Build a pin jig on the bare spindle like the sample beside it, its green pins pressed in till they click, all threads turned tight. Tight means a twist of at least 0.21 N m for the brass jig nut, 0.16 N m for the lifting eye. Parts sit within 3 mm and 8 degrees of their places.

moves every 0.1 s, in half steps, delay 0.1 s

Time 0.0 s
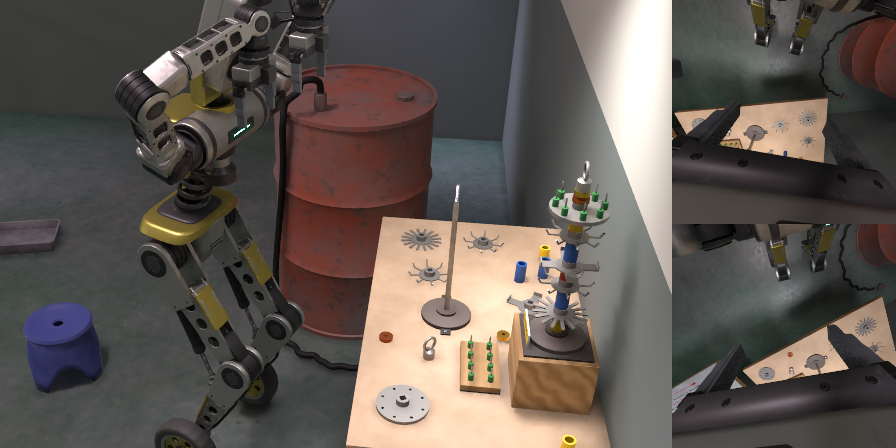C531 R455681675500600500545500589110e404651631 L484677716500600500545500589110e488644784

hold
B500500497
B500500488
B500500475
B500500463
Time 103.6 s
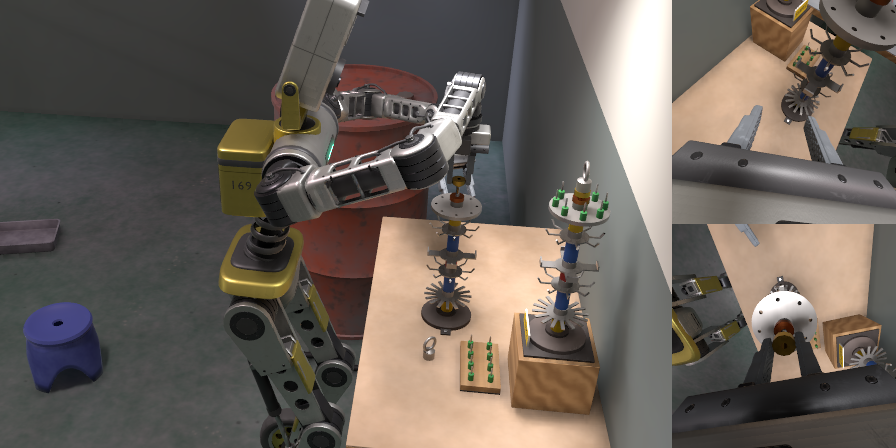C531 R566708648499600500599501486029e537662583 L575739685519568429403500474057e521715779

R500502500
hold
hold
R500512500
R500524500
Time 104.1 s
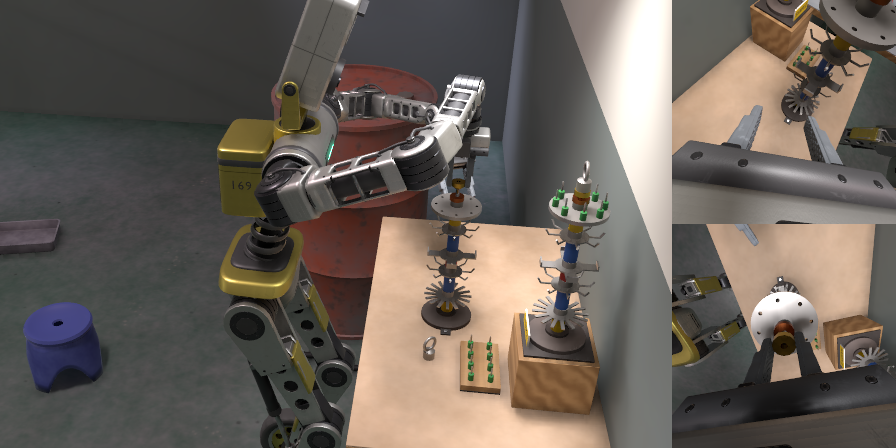C531 R566709648499600500599501486029e537663583 L575739685519568429403500474057e521715779

R500522500
R500514500500506500500
R500508500500542500500
R500504500500580500500
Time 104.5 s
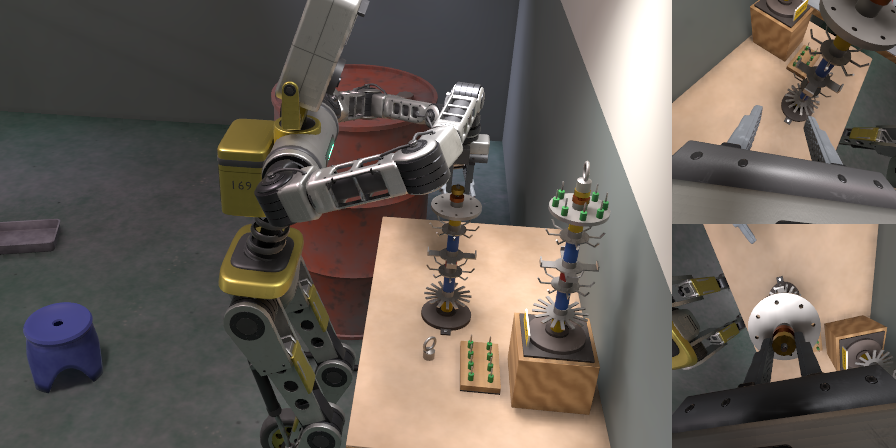C531 R566713648499600500599501484029e537665583 L575739685519568429403500474057e521715779

R500504500498596499500e491478504
R500504500498600499500
R500504500498600499500
R500504500498600499500
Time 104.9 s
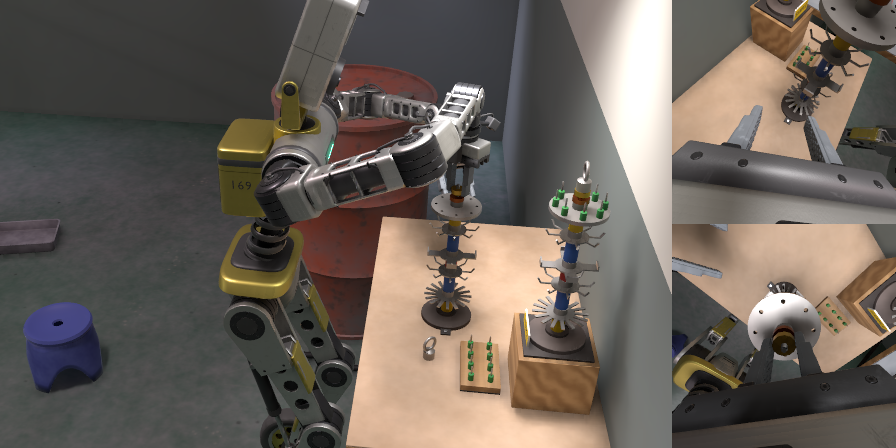C531 R566713648499600500568500426029e536661583 L575739685519568429403500474057e521715779

R500504500498600499500e487474509
R500504500498600499500
R500504500498602499500
R500504500498602499500
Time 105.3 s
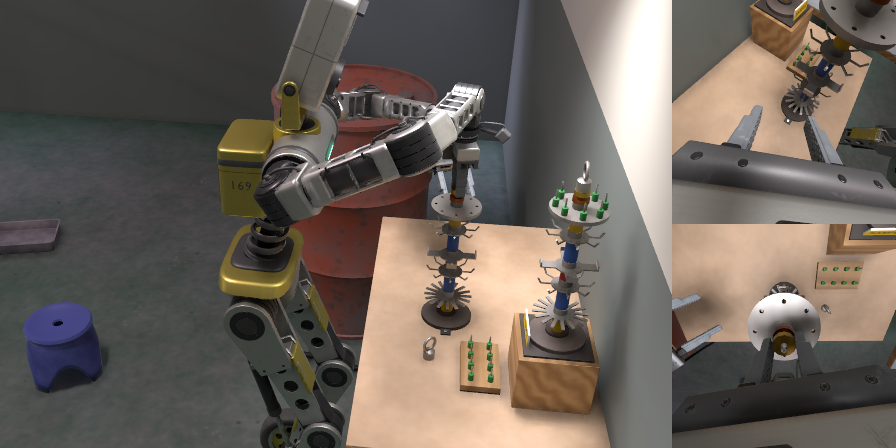C531 R566714648500600500499500400029e533656584 L574739685519568430403500474057e521716779

R500504500498600501500
R499504502498600501500
R499504502498600501500e484470520
R499504502498600501500
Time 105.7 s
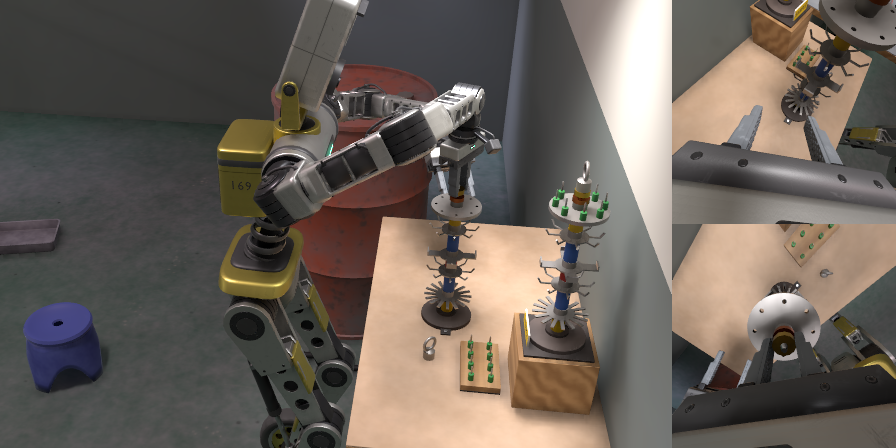C531 R566714648500600500430500429029e530651586 L574739685519568430403500474057e521716779

R499504502498602501500 L501500502
R499504502498602501500
R499504502498600499500
R499504502500592500500
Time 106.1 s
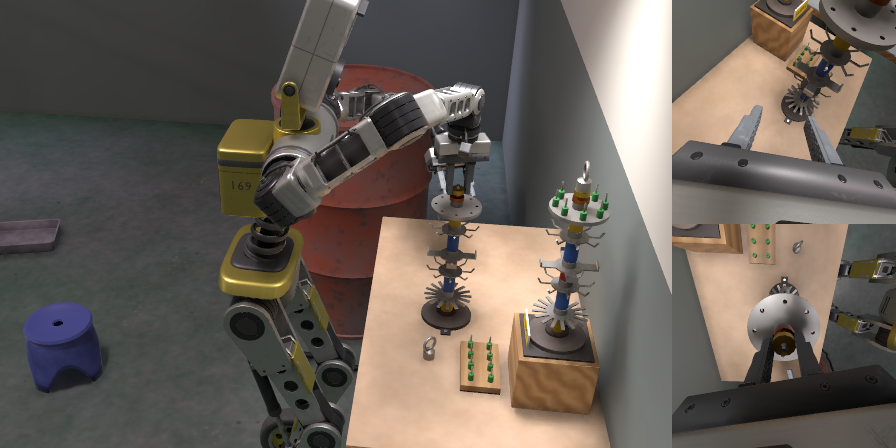C531 R566714648500600500400500497029e526644590 L575739685519568429403500474057e521715779

R499504502500558500500
R499504502500522500500
hold
hold
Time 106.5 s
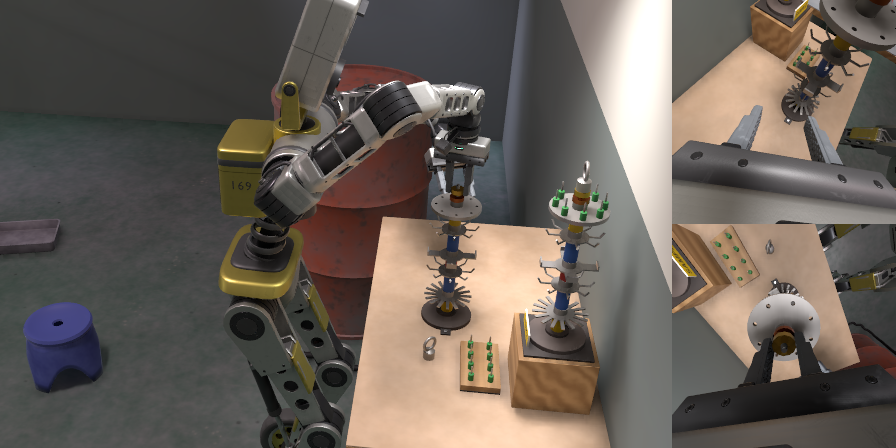C531 R566714648500600500408500540029e524641593 L575739685519568429403500474057e521715779

R499504502499500502513
hold
R502504501500500500500
hold
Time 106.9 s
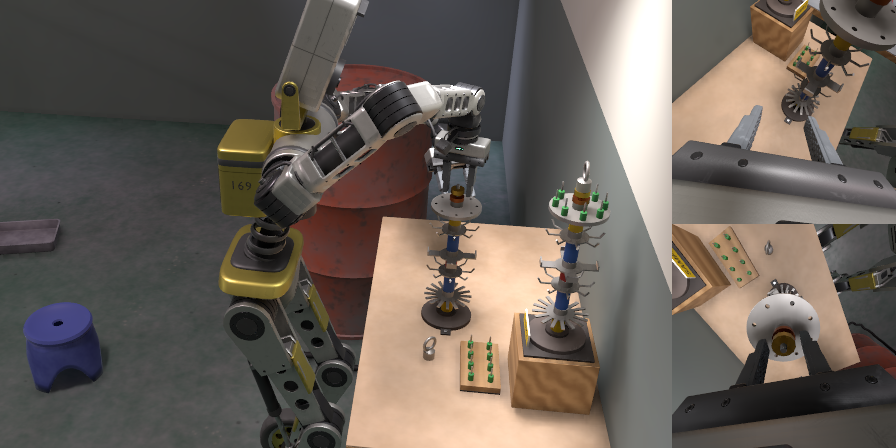C531 R566714648499600500409499540042e524641593 L575739685519568429403500474057e521715779

R500500500500492500500
R498500501500454500500
R500500500500412500500
R501500498500394500500
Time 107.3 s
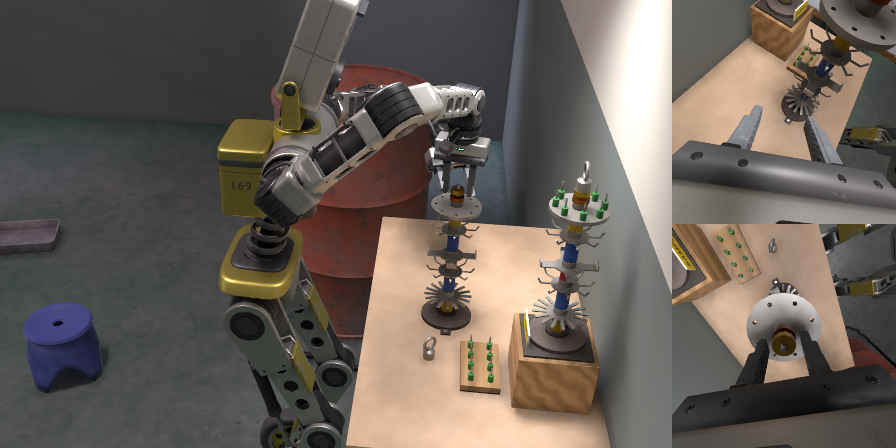C531 R566714648499600500404500526042e525642592 L575739685519568429403500474057e521715779

R500500500502390501500
R499500502502390501500
R500500500500392500500
R500500500500392500500e513522491
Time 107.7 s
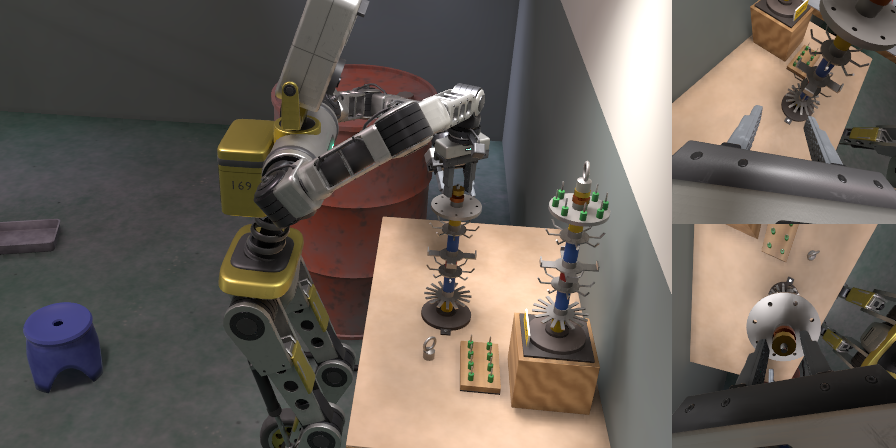C531 R566714648499600500415500447042e530649587 L575739685519568429403500474057e521715779

R500500500500390500500
R500500500500390500500
R500500500500390500500
R500500500500390500500
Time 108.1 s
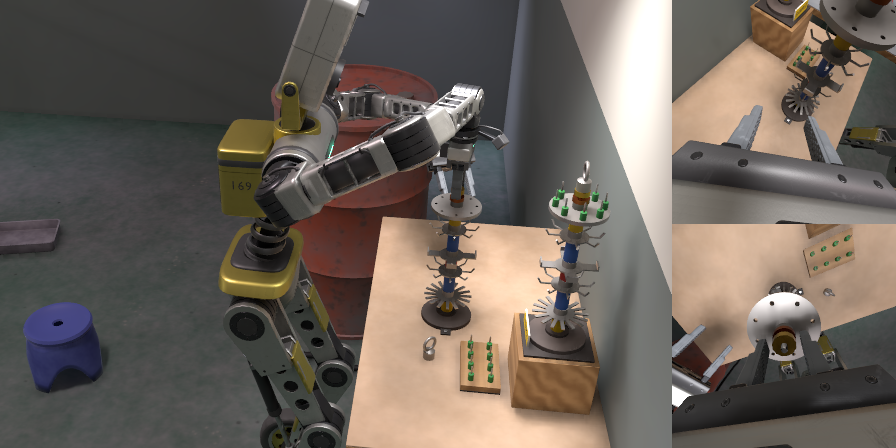C531 R566714648500600500483500402042e533655585 L575739685519568429403500474057e521716779

R500500500500390500500
R500500500501392502500
R500500500501392502500e509518496
R500500500500390500500
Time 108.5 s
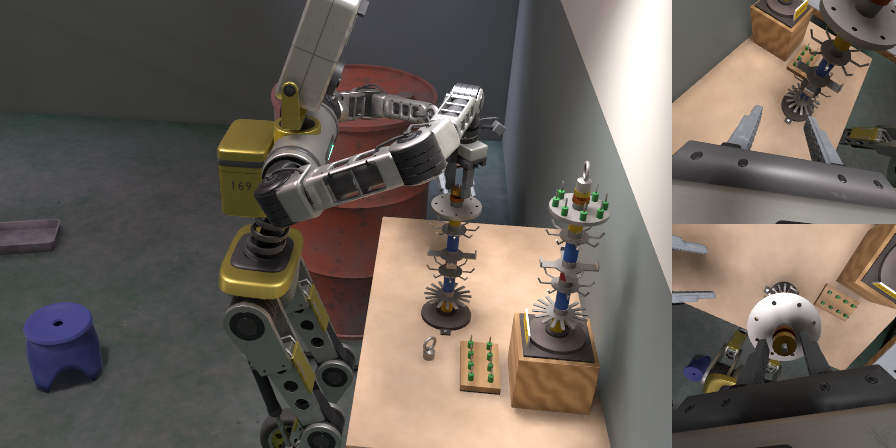C531 R566714648499600500562500421042e536661583 L575739685519568429403500474057e521716779

R500500500500390500500
R500500500500390500500
R500500500502390501500
R500500500502390501500
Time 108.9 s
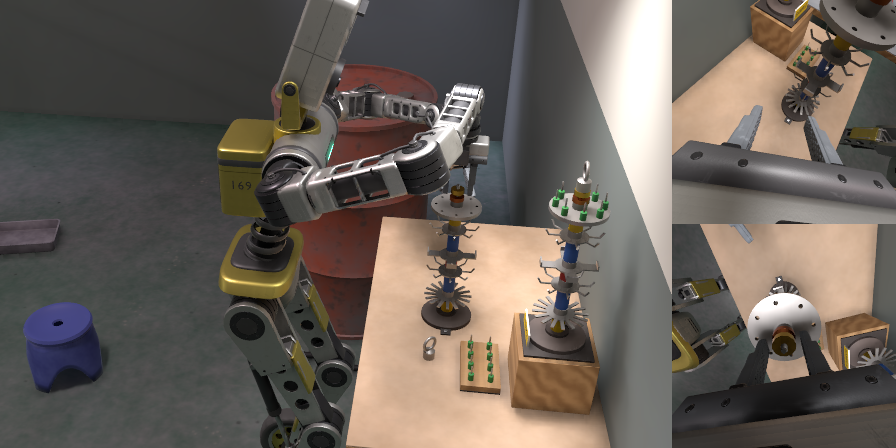C531 R566714648500600499600500493042e538665583 L575739685519568429403500474057e521715779

R500500500500392500500
R500500500500392500500e506512502
R500500500499390502500
R500500500500390500500
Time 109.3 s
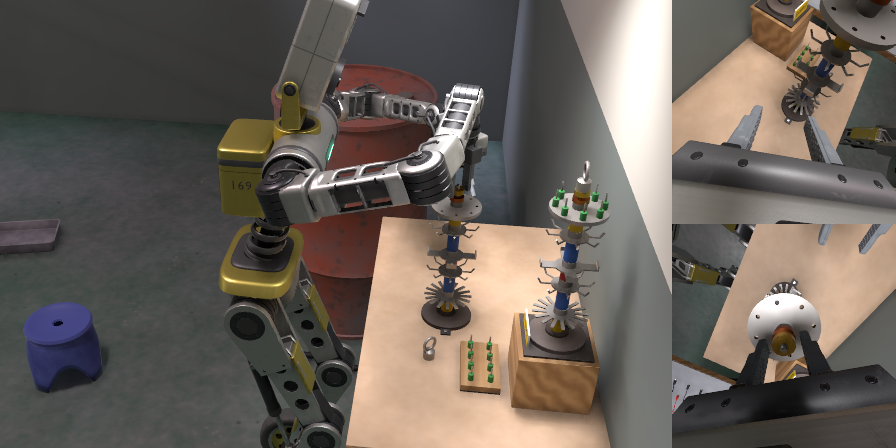C531 R566714648500600500572500569042e539670582 L575739685519568429403500474057e521715779

R500502500500390500500
R500500500500390500500
R499500502499390502500e501506502
R500500500500390500500e496490499
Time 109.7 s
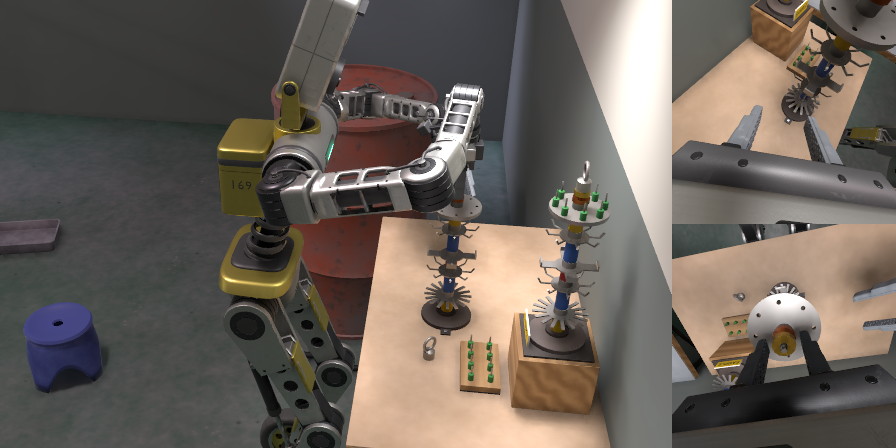C531 R566714648500600499496501600042e541674583 L575739685519568429403500474057e520715779

R500500500502390501500
R500498500501392502500
R500500500500398500500e511534505
R500500500500436500500
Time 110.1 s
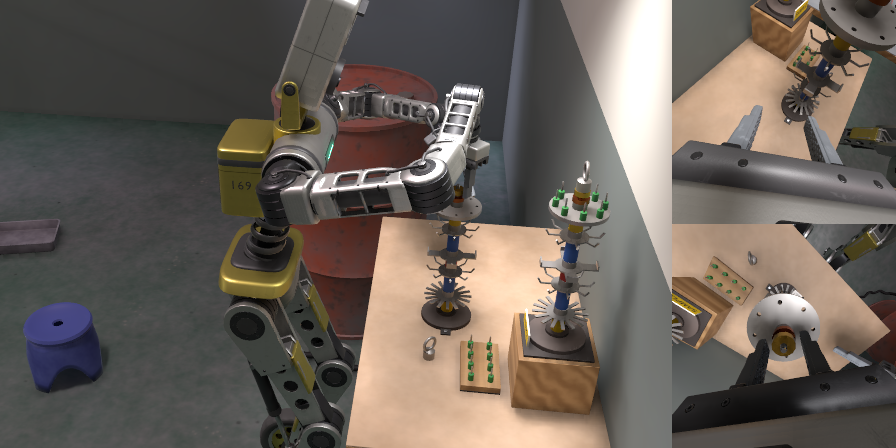C531 R566714648499600500424499564042e541675583 L575739685519568429403500474057e521715779

Re505514506
hold
R500500500500500500460
R500500500500500500460
